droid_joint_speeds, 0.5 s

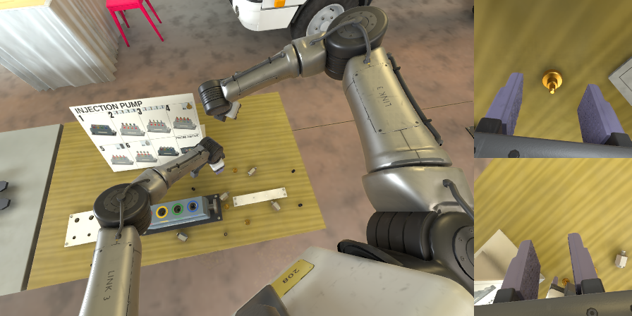R joints 96 36 -116 103 67 -86 -49, 554 -240 268, 25 -42 -87, -86 -51 0, 33. L joints 69 -8 -117 60 83 -60 -16, 486 -105 42, 0 0 -100, 100 -1 0, 59. Torso joints 447. Base. Camera 207 -32 791, 31 -21 -93, -57 -82 0

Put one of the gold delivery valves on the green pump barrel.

[0.00, 0.00, 0.00, 0.00, 0.00, 0.00, 0.00, 0.65, -0.07, -0.03, 0.00, -0.13, -0.01, 0.02, -0.07, 0.94, 0.000, 0.000, 0.000, 0.000]
